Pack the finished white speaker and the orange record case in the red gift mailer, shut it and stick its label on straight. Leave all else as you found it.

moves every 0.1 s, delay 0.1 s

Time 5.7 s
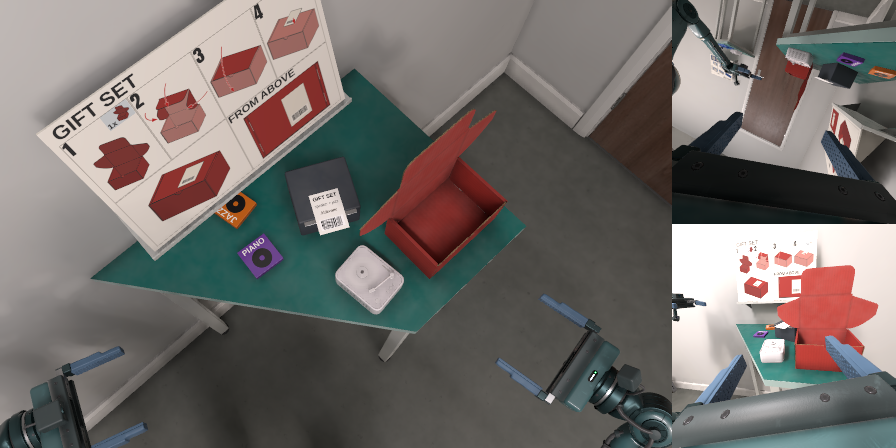C571 R568722280421507561559484579110e580760193 L422717260590507543456511589110e393764184

hold
B500499501
B500497503
B501493506
B502489509
B502486512
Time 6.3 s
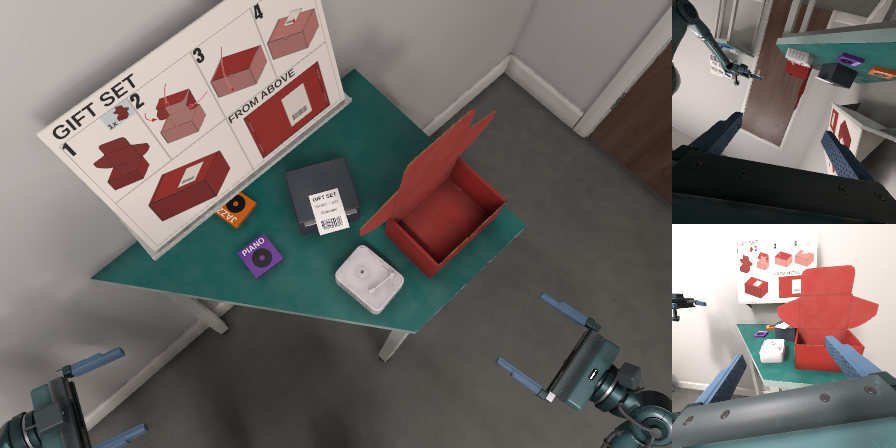C571 R569722281420507560559484579110e582760195 L423717259590507544455511589110e395764182

B502483515
B502480518
B503477521
B504474523
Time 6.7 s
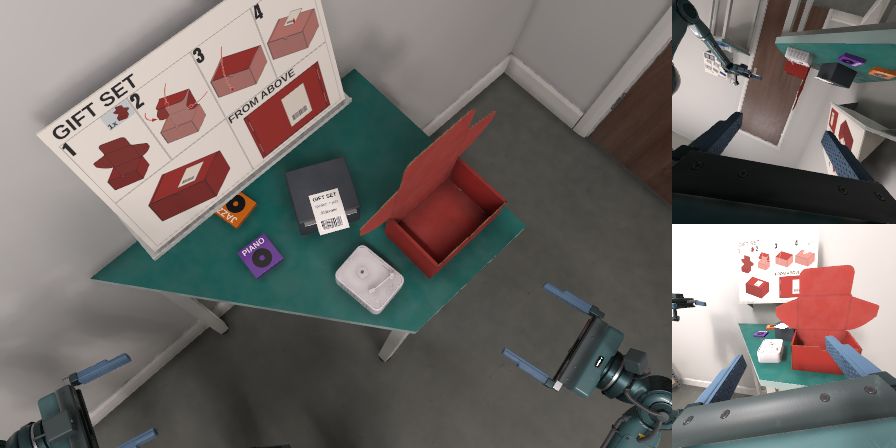C571 R571722285418507557555484582110e587760198 L426717257588507548452511587110e400764179

B504471525
B505468528
B505467530
B505465531
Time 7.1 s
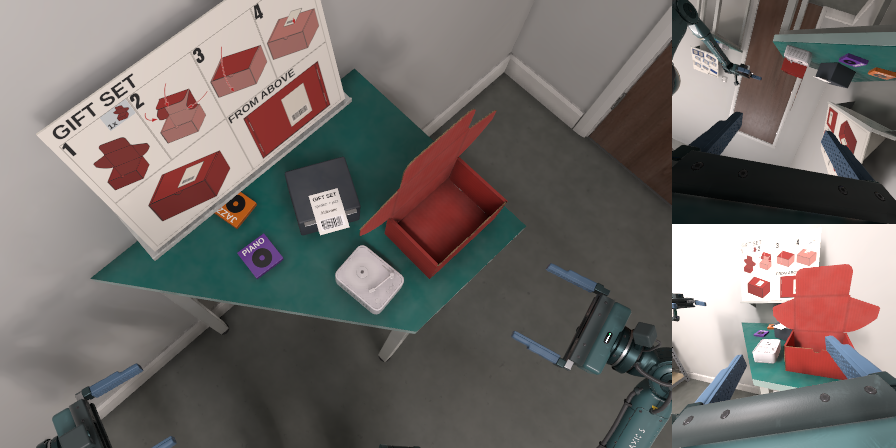C571 R574722292414507551549484586110e597760207 L432717254584507554446511583110e412764174

B505464532
B506462533
B506461534
B506460535
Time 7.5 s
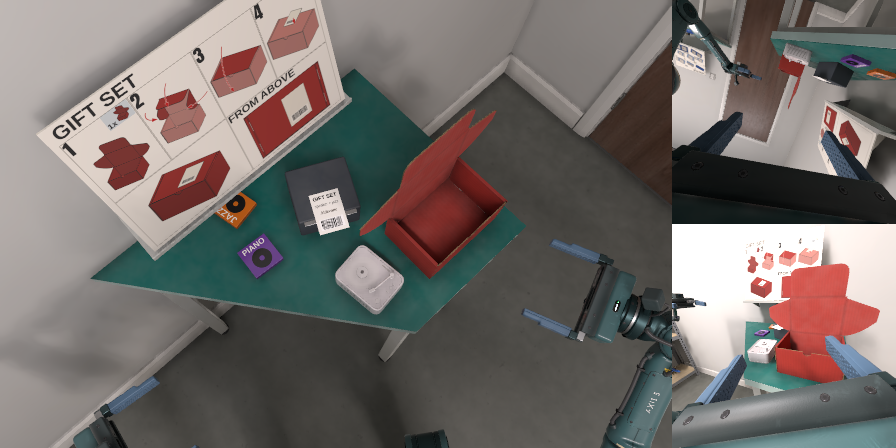C571 R578722303409507541540484590110e612760223 L441717250578507563437511577110e432764168

B506460536
B506460536
B506461536
B506461535
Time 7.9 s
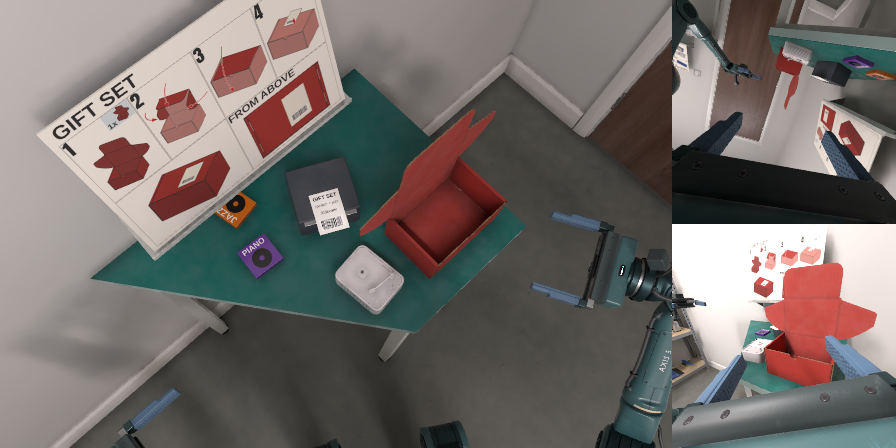C571 R581722313406507533531484594110e620760234 L450717247571507570430511571110e446764165

B506461534
B506463532
B505465531
B505466531
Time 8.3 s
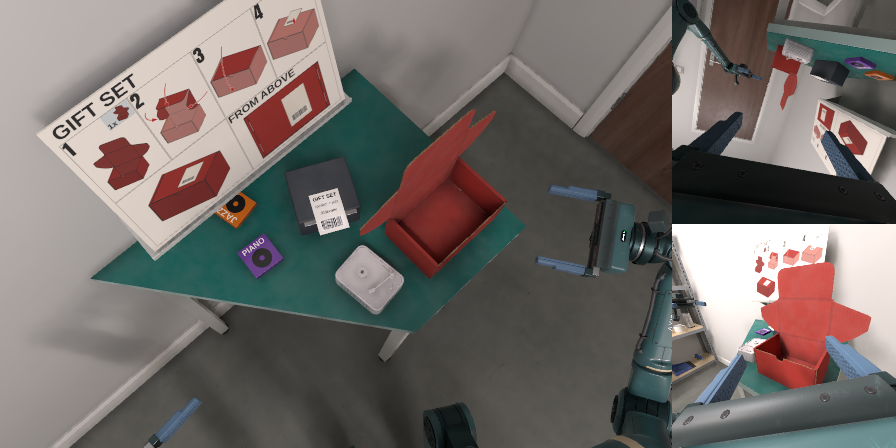C571 R583723325403507522521484597110e632760253 L460717245563507577423511562110e467764163

B505468529
B504470527
B504473524
B503475522
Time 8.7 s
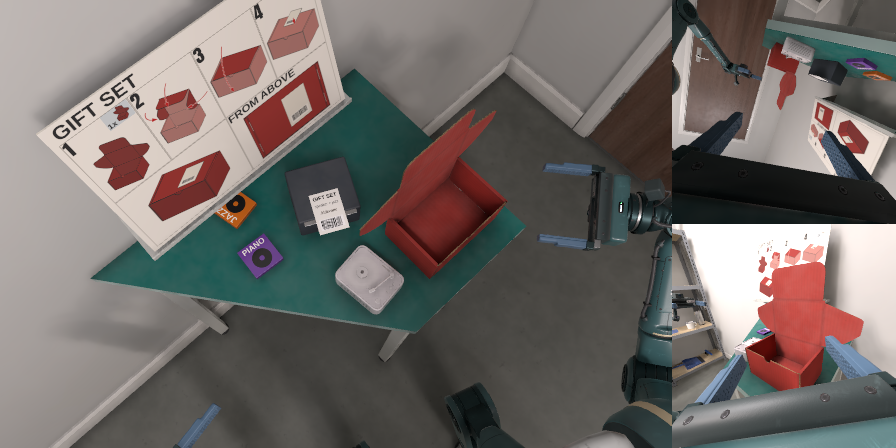C571 R583723334401507514512484598110e638760266 L467717244557507582418511556110e481764163

B503478519
B502481516
B502485513
B502488511
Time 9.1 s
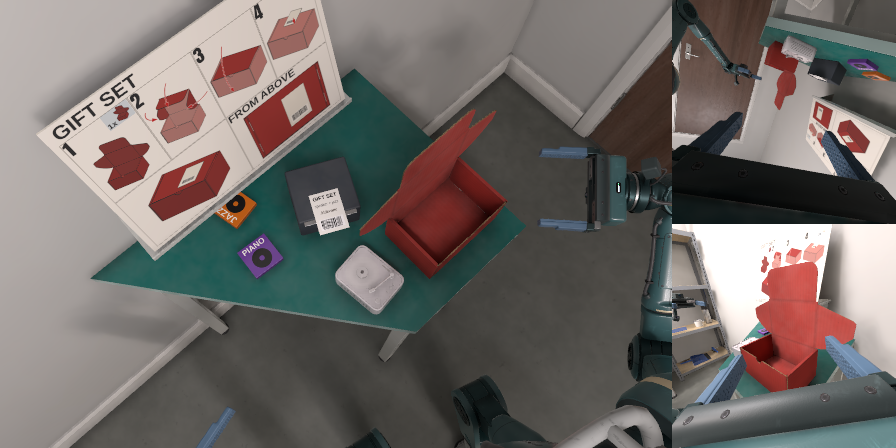C571 R583723340401507508507484598110e641760274 L472717243552507585415511551110e489764163

B501492508
B501495505
hold
hold
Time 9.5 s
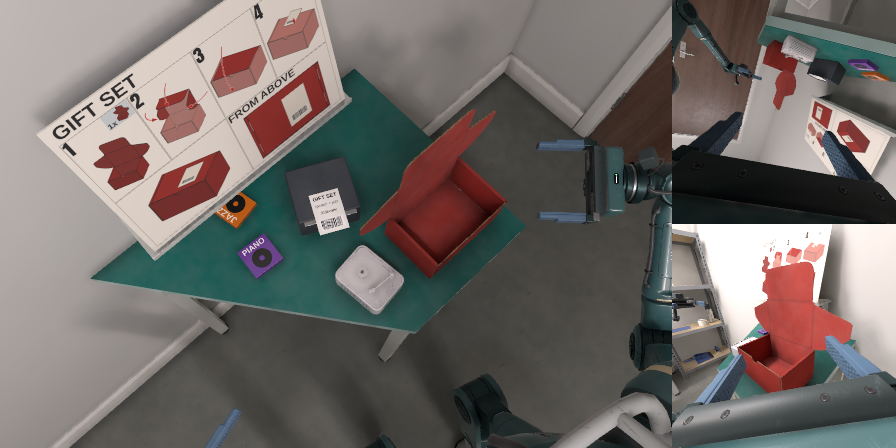C571 R583722342400507506505484599110e642760276 L474717243550507586414511550110e492764164

hold
hold
hold
R490498494507500495495 L499502511498499508500
R479496488515499489500 L497505524496499517500
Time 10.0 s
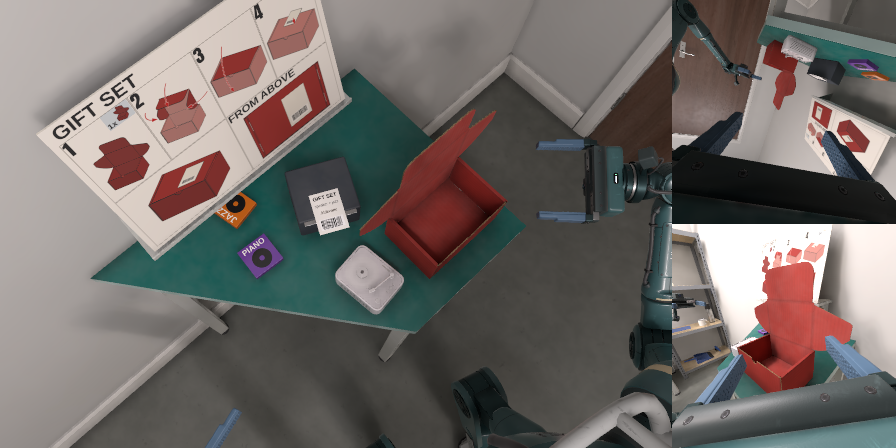C571 R583722342401508507505483598110e642760277 L474717244550507586414510549110e490763164

R468495481522497484500 L495508535495499526500
R463496478526496482500 L494510541494500531500
R460496475528494481500e500489519 L493511545493501533500
R460497474528492480500e497485525 L492512545492502534500
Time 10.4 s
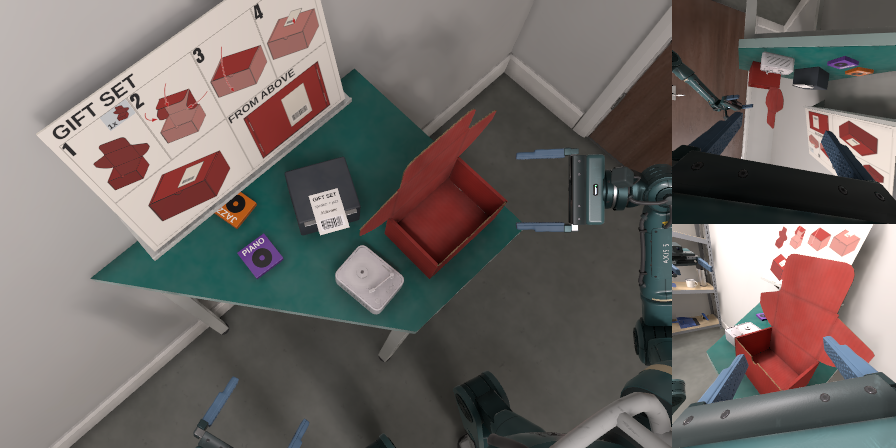C571 R569721334405529508493452587105e643756282 L472721259542532585416480550110e474756170

R461498474527490480500e495481530 L491512545492503534500
R461499473527489480500e490478534 L491512544492505534500e462471533
R461501472527487481500e482477536 L491513544492506534500e469473540
R462503471526485481500e473477536 L490514544491508533500e476475545
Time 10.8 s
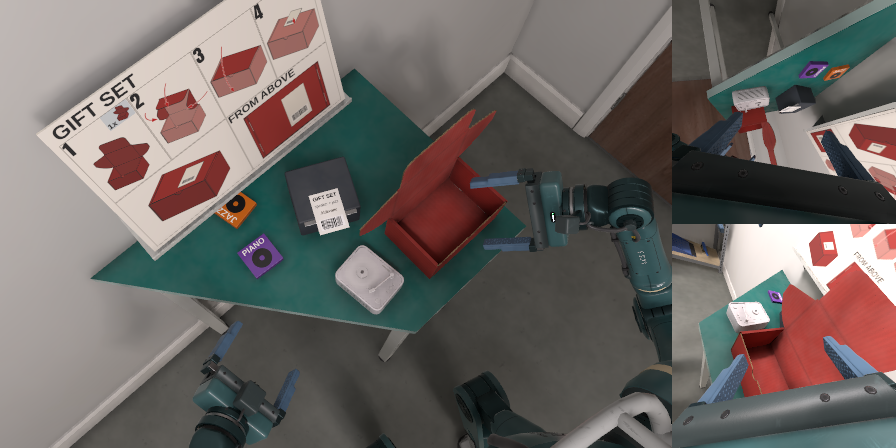C571 R552720323415552511463428559105e639748296 L469726278525558577437449559110e458744184

R462505471525483481500e465476534 L490515544490510533500e483477548
R462506471524481481500e458476530 L490516544490511533500e490479549
R464509473524479481500e455477524 L490517544490512533500e496481547
R466512475523478481500 L489518543489513532500e500482546
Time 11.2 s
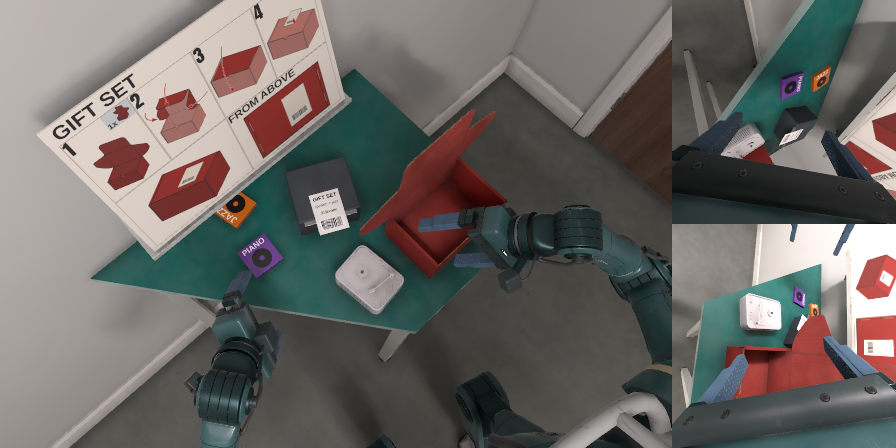C571 R535722311430570513432429519105e623738309 L465732297503575566475436573110e453735204

R470515480522477481500 L488519542488515532500e503481544
R474517485521476480500e470469516 L488519542487516531500e506481542
R479520490520475480500e475468514 L487519541486517531500e509481541
R483523494518474480500 L486519540485517531500
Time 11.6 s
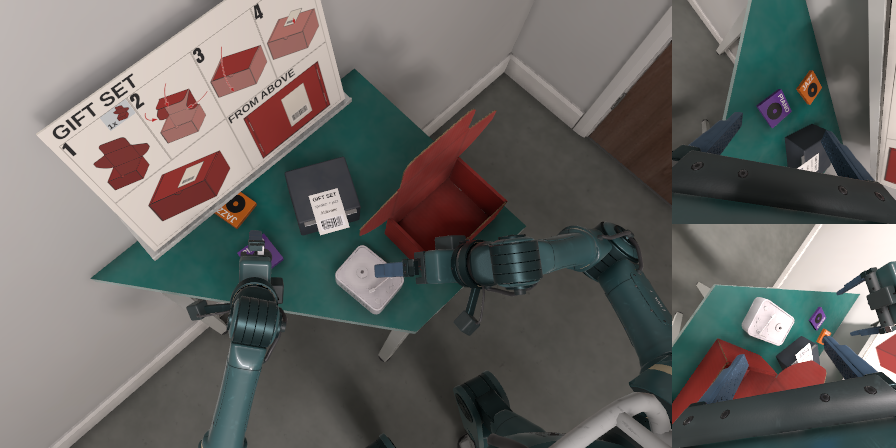C571 R523729304448583517416453472105e608726316 L461740315479582554520449584110e456727222

R485526498516473479500e479474507 L485519539484517530500
R488526502515473479500e482473506 L486519538484517528500
R493524505512476482500 L487517533485515524500e515477532
R496520505508481486500 L490513525487512519500e512476526
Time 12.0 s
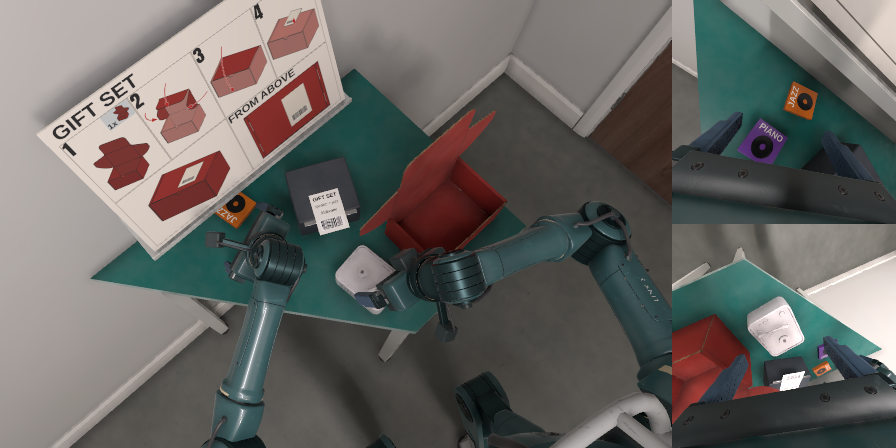C571 R518740304468592521426489433105e600717318 L455748331457579543555485582110e463719237

R498511503504490492500 L493506514493506511500
hold
hold
hold
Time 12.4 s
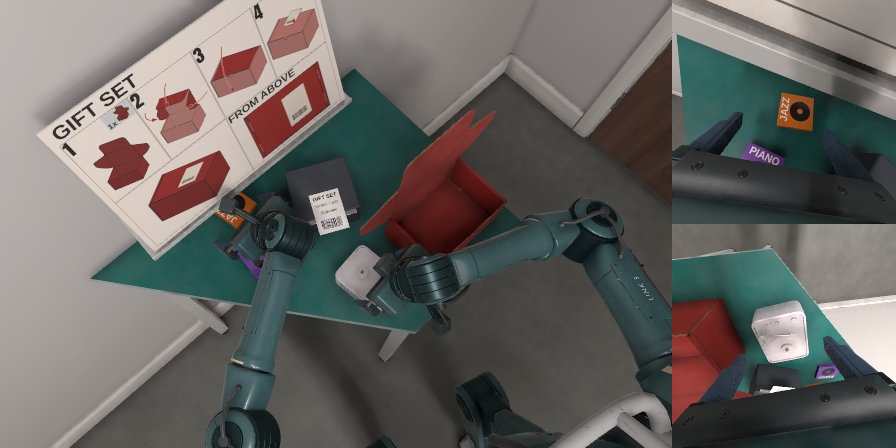C571 R517744305474594522435500424105e598716318 L452751336449576540562500578110e465715241

R497513504 L496509508500502499500
R493526507500500501500 L492518515
R492531509 L490522515500502500500
R493527508 L490518512e507496508
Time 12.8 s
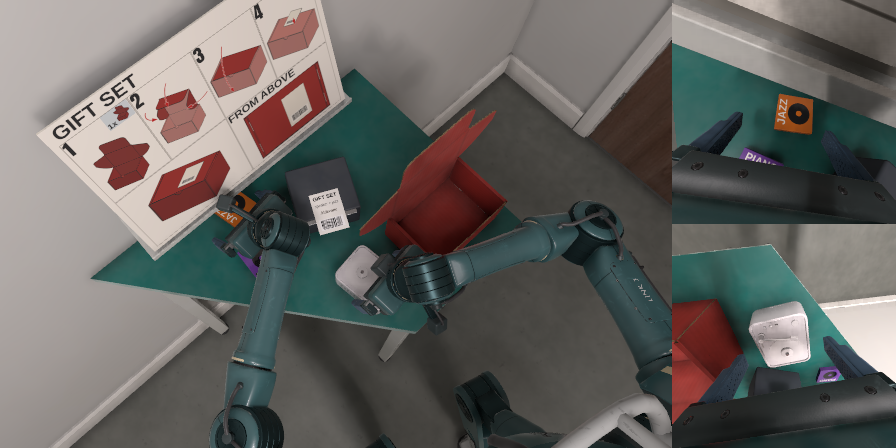C571 R515751307474594522435500424105e599719317 L450756340451577541564500577110e468716243

R494521505 L491513508
R495516503 L493509506
R497508502 L497506503
hold
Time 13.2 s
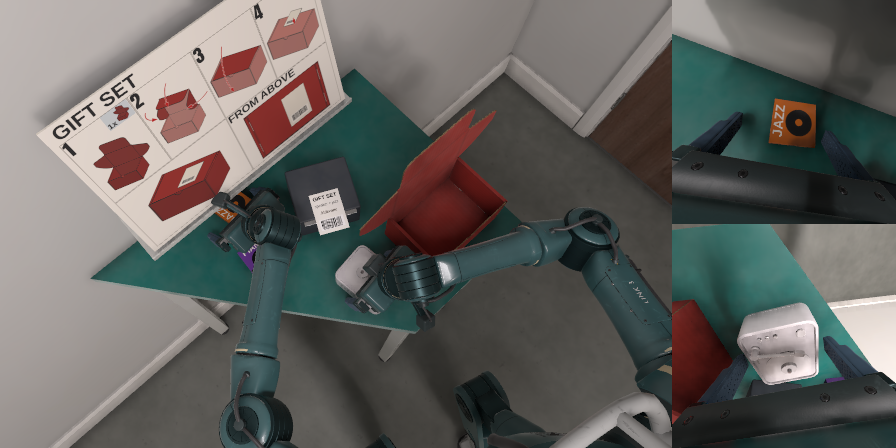C571 R513759309474594522435499424105e599722316 L447761343451577542565500576110e470715245

R500500500
hold
R500500500500501500465 L500500500500500500460
L500500500500500500460
L500500500500500500460
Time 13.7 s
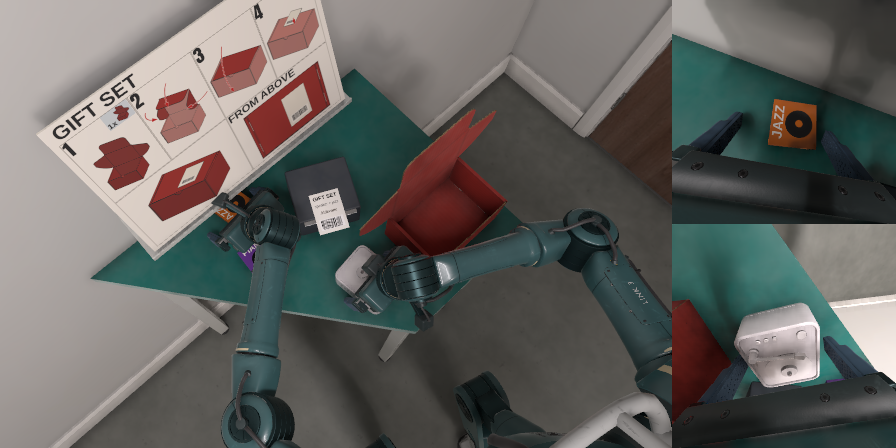C571 R513759309474594522435499424102e599722316 L447761343451577542565500576109e470715245

L500500500500500500460
L500500500500500500463
hold
hold
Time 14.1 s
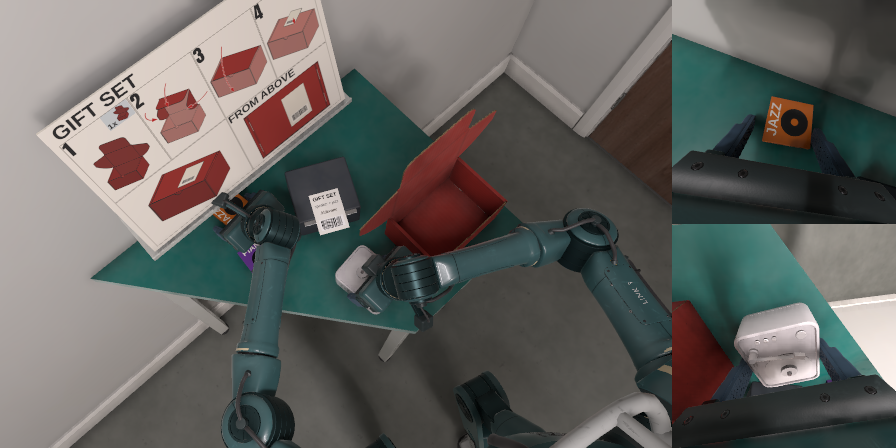C571 R513759309474594522434499424083e599722316 L447761343451577542565500576069e470715245

hold
hold
hold
R500492500 L503493497
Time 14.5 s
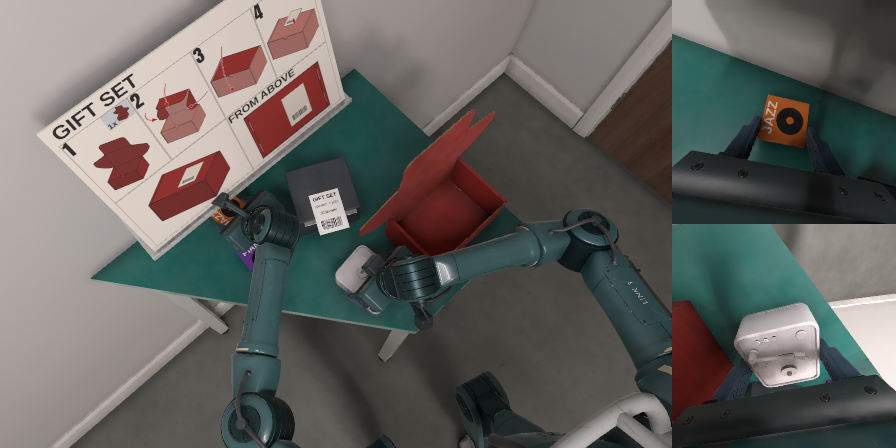C571 R513759309474594522434499424083e599722316 L447761343451577542565500576062e470715245

R501484499 L508486492500500500490
R503474495500502500500 L514479484500504500500
R508467490500505499500 L518477475500510501500
R516462485499510500500 L521476465500516501500
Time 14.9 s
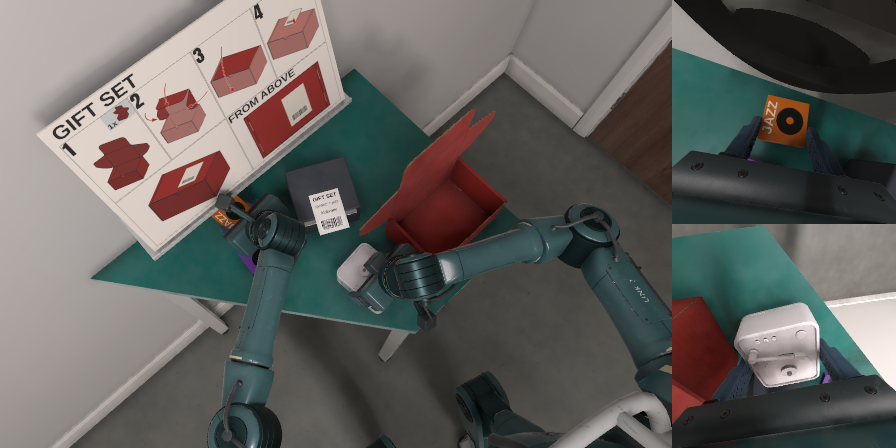C571 R514750307475594523432500427083e597717317 L452753337453576545570500572061e462714239

R524460482498513500500e503470509 L523477459500520501500
R530460486498515500500e511454513 L522474456499521500500
R533459491499516500500e516445512 L520471457497521499500
R536461497500516500500e522445509 L518467458497522498500e488491477
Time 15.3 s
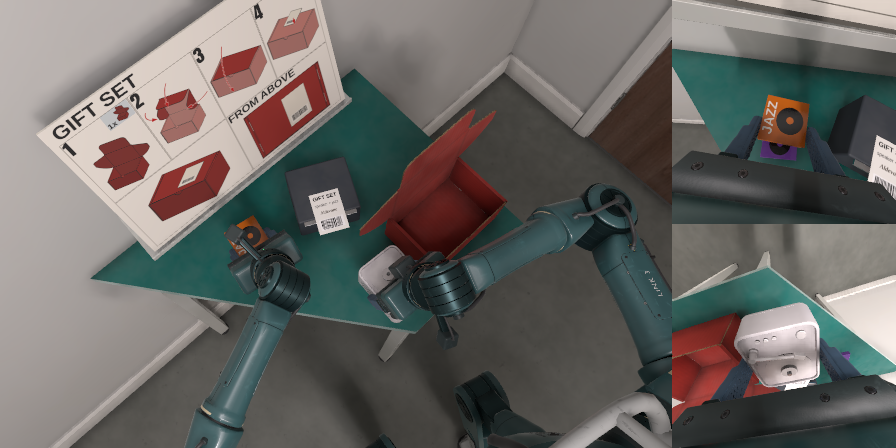C571 R526733301479594526418498443083e601701321 L461742319468576556587501549061e448710220

R538464501501516499500e526446504 L516467460498522498500e482486458
R535471504501515499500e527450500 L513471465500519498500
R528478504502512499500e522460497 L510476474501515499500
R516488503501507499500e513476497 L507487486501509500500
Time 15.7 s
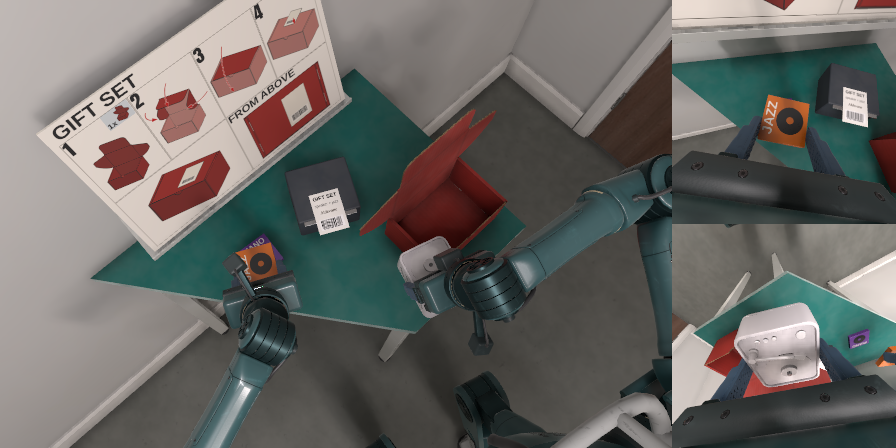C571 R540720302486594532408500461083e612681322 L466730305485577562597500524061e442705205

hold
L500500500
hold
R500499500
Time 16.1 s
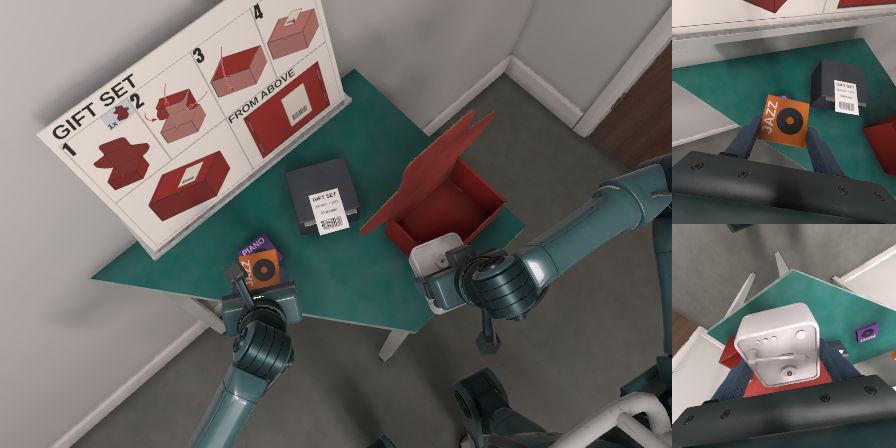C571 R541719302487594532407500463083e613679321 L467729303487577563598500521061e442705203

B500498501
B500494504
B500490507
B499486510
B499482512
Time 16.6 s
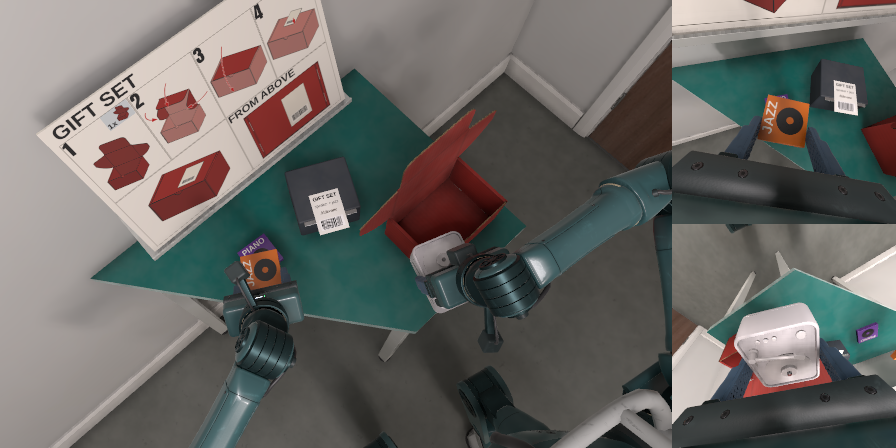C571 R542719303487594532408500461083e614679324 L468729303486577563597500522061e445705203

B499477515
B500474517
B499471520
B499469521
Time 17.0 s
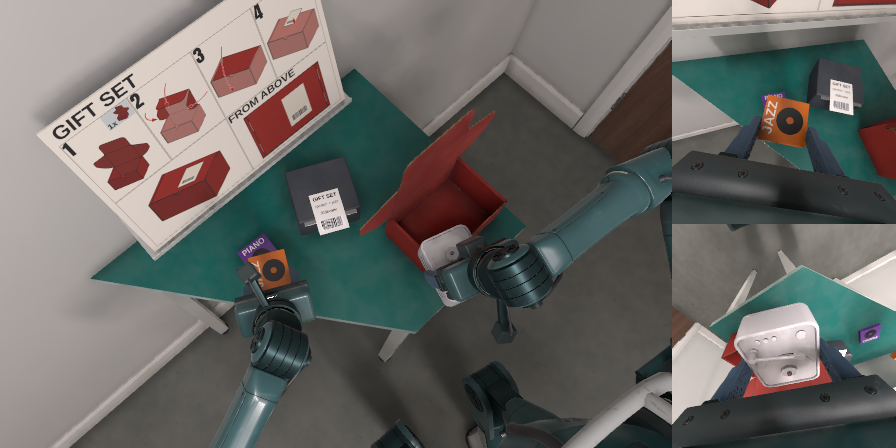C571 R546719306485594531410500457083e617679331 L472729303483577562596500527061e455705202

B499466523
B500464524
B500463525
B499462526
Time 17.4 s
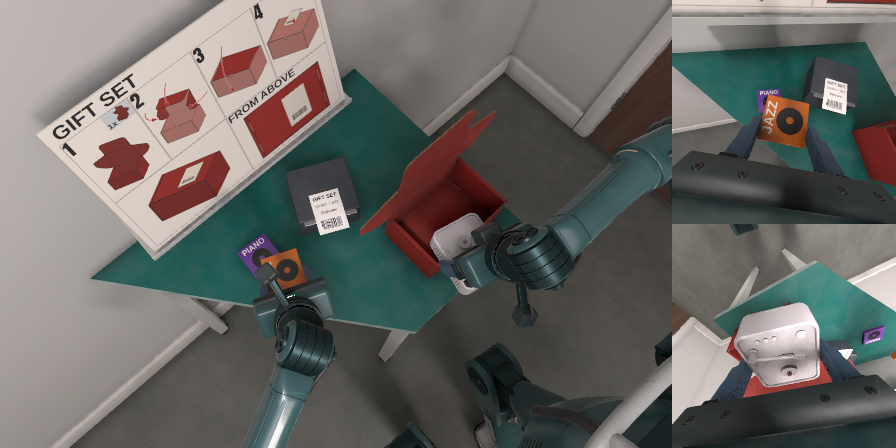C571 R552719312483594530413500451083e621679341 L479729304479577561594500533061e468705201

B499461527
B499460527
B499461526
B499462525
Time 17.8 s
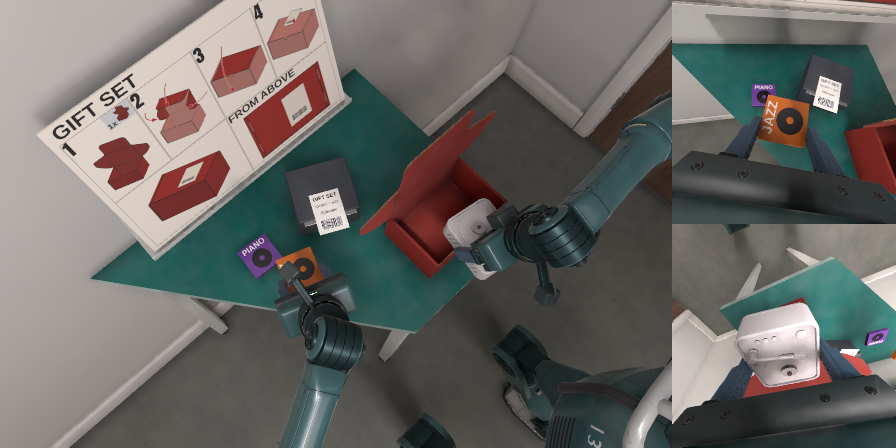C571 R558719317481594529416500445083e624679350 L485728304474576559592500540061e480705201

B499463525
B500465524
B500467522
B499470520
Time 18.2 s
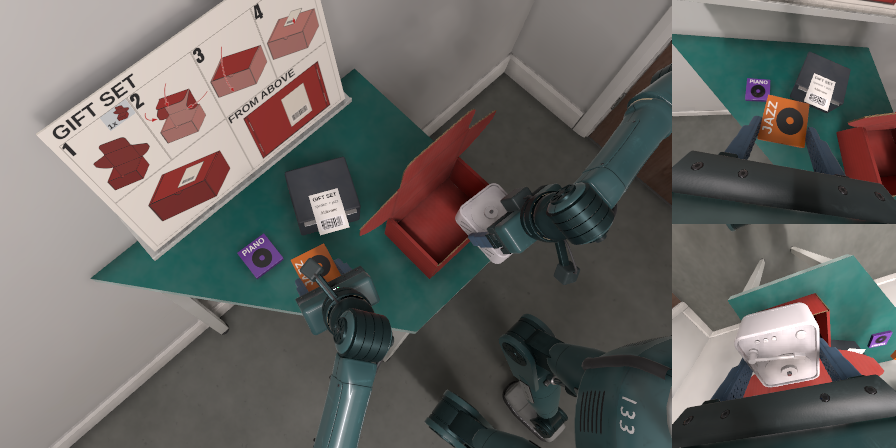C571 R564719324479594527421500438083e627679364 L492728305470576557588500547061e497705202

B499473518
B499476517
B499479514
B499483511
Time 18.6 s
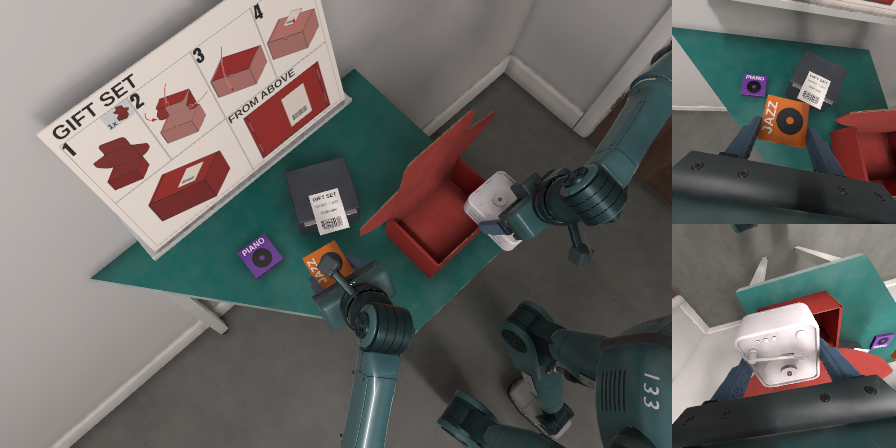C571 R567719329477594526424500435083e629679370 L496728306467577555586500551061e505705203

B500488508
B500492506
hold
hold
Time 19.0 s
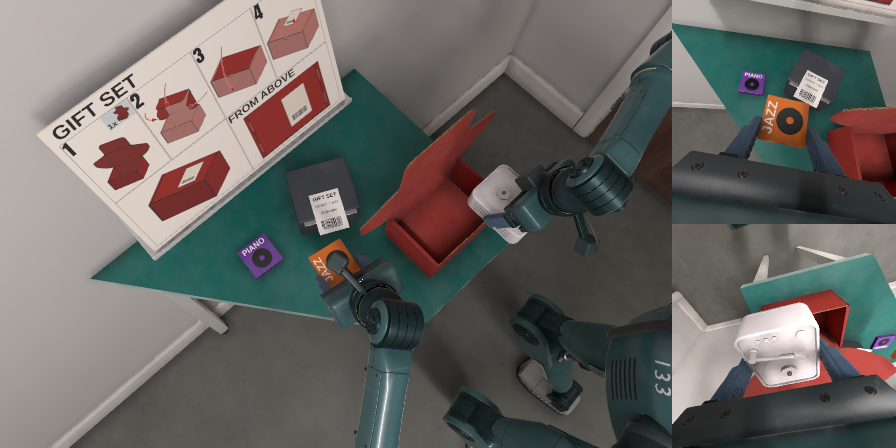C571 R568719331477594526426500433083e629679374 L498729307466577554584500553061e510705204

hold
hold
hold
R484509503
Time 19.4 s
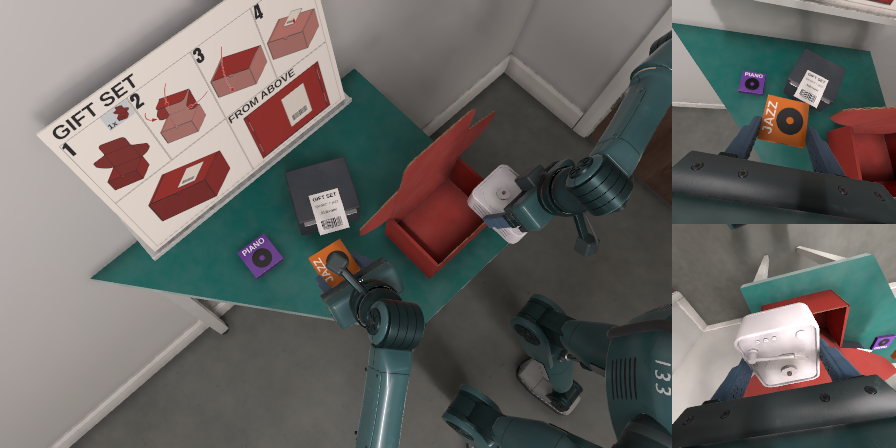C571 R569719331477594526426500433083e629679374 L498729307466577554584500554061e510705204

R467519506
R459524508
R462521508
R476513505
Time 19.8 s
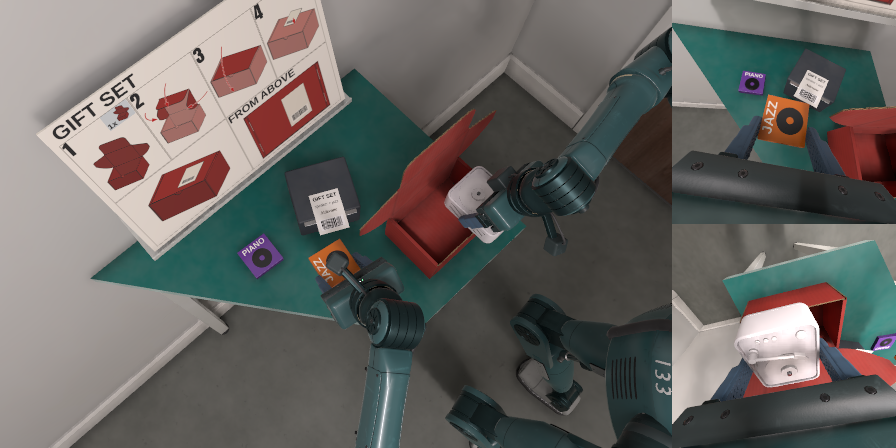C571 R556727334477594526426501433083e621684371 L498729307466577554584500554061e510705204

R491505502
hold
R501499500499500500500
hold
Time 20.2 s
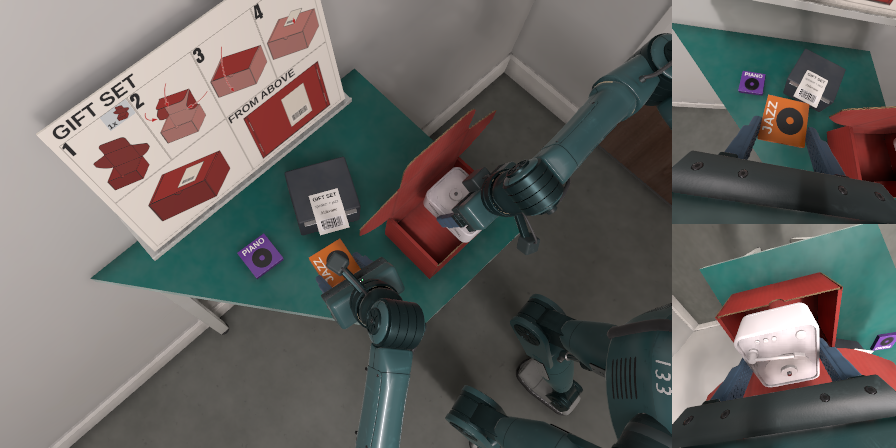C571 R552729335477594526426500433083e620684371 L499729307466577554584500554061e510705204

hold
R495508505
R491518509501501500500
R492527507
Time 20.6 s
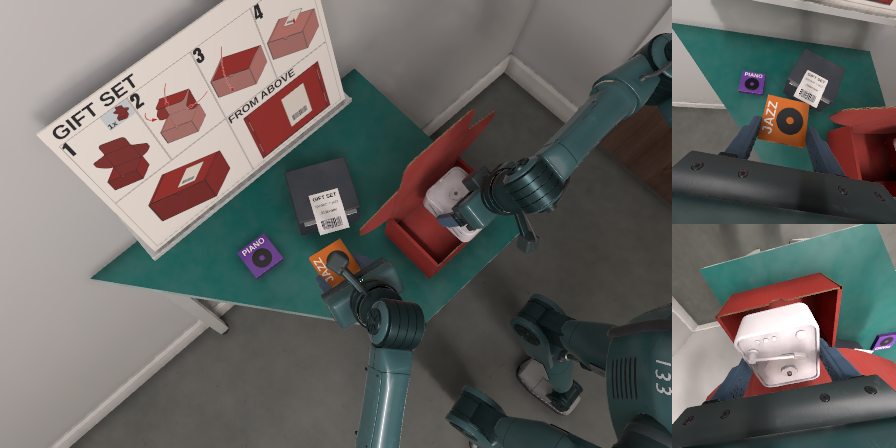C571 R551730336477594525426500433083e621685371 L499728307466577554584500554061e510705204

R497531502
R500533500
R500533500
R500532500
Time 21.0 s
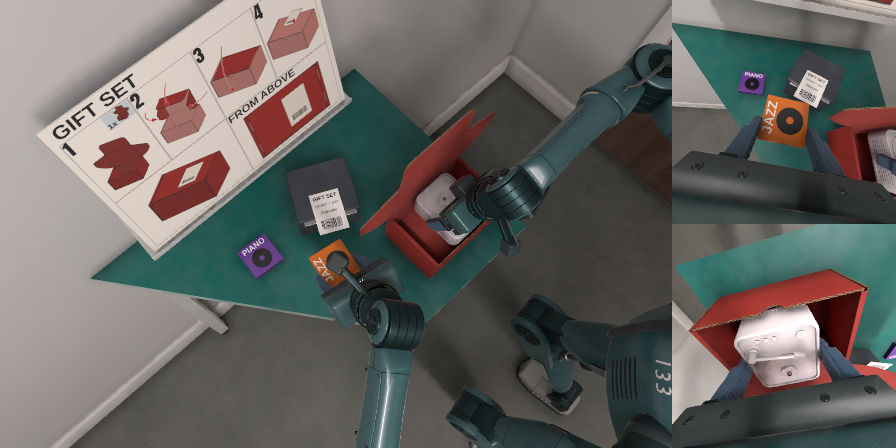C571 R549743337477594526426500433083e620692371 L499729307466577554584500554061e510705204

R500530500
R500523500
R500515500
R501507500
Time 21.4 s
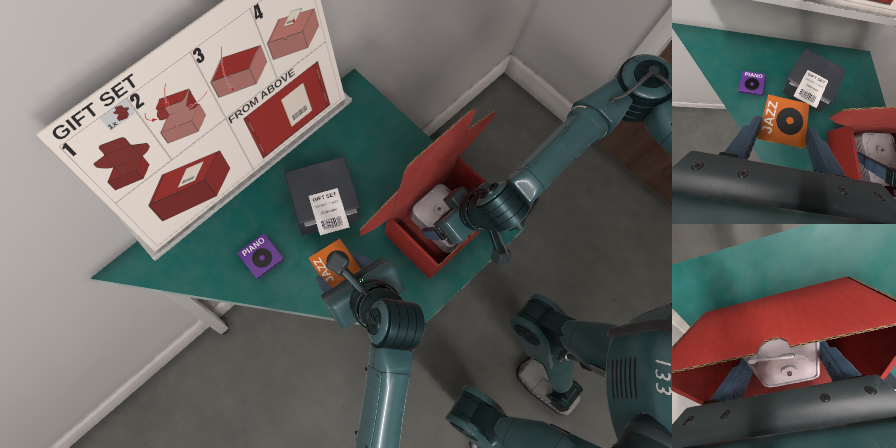C571 R549757338477594526426500433083e620698371 L499729307466577554584500554061e510705204

hold
hold
hold
R500500500500500500514
hold
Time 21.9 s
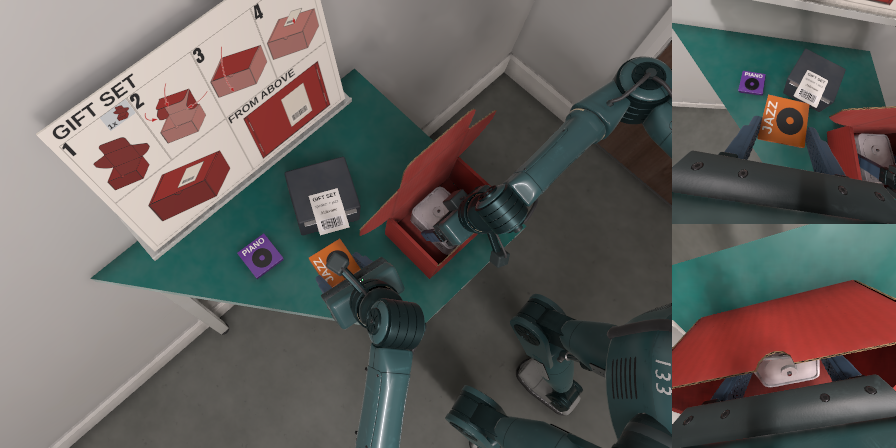C571 R549758338477594526426500433083e620699371 L499729307466577554584500554061e510705204

hold
hold
hold
hold
R500487500 L510500490498498501500
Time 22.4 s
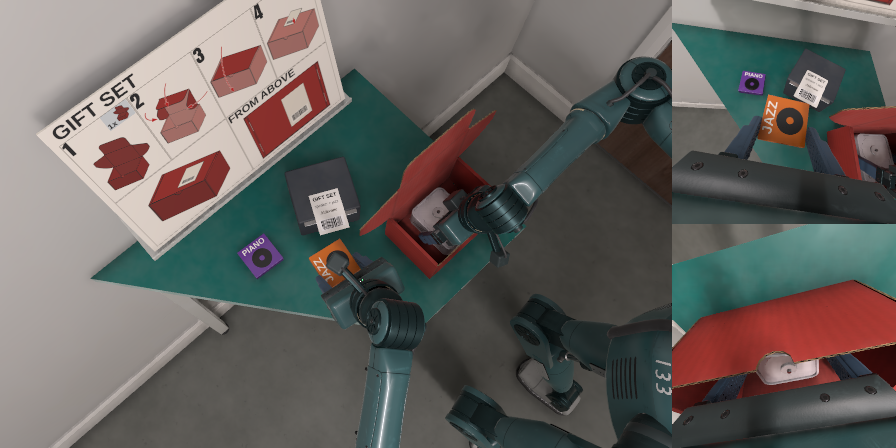C571 R549758338477594526426500433097e620699371 L499729307466577554584500554061e510705204

R499473500 L523500481495496503500
R500460499 L539499488494497503500
R502454500498500500500 L550498504495498501500
R509453507493504503500 L554497521497499499500
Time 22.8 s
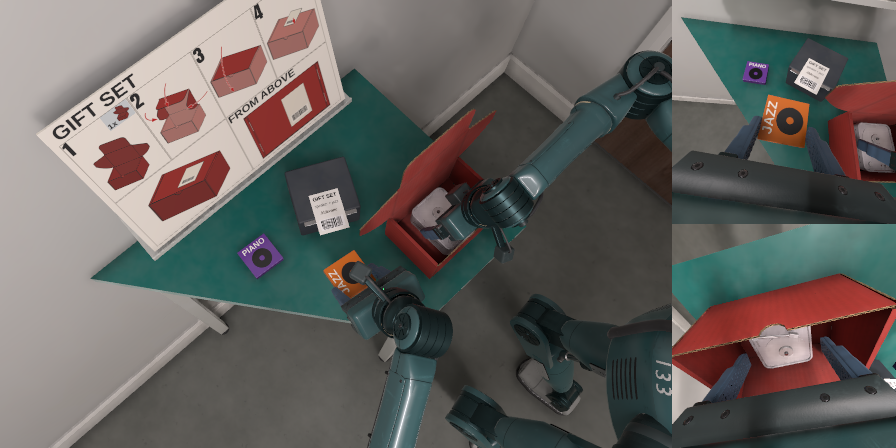C571 R549746337477594526426500433097e620691371 L510728302461578548582506557061e509704208

R518456513486508507500 L552497531499500498500
R527463518480512510500 L548499539500501498500
R532470523475516511500 L544503542501502499500
R534474528473518510500 L540507546503502499500
